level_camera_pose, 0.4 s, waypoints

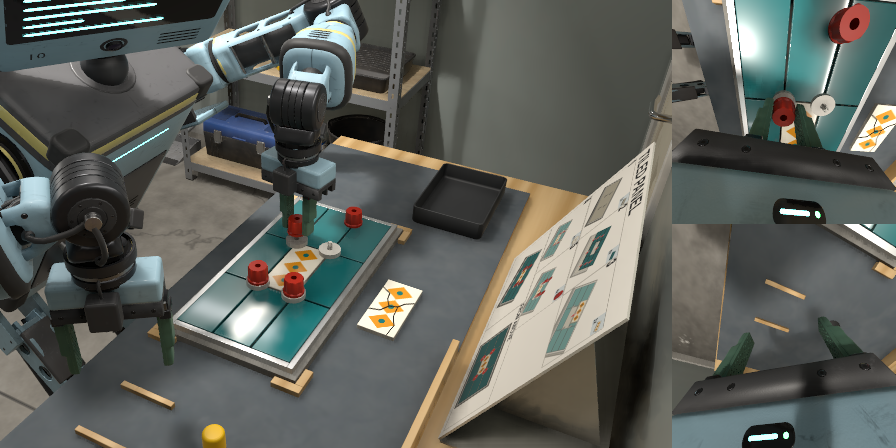R -221 543 533, 1 100 0, 99 -1 16, 90. L -40 594 891, 0 100 0, 83 0 -56, 30. Base. Camera 666, 2 55 83, 100 -4 0
R445636383501600500599499516090 L490648473500600500583500444030 B500500500

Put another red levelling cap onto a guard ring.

R445636383500600500599500516090 L490649473500600500577500436000 B500501500
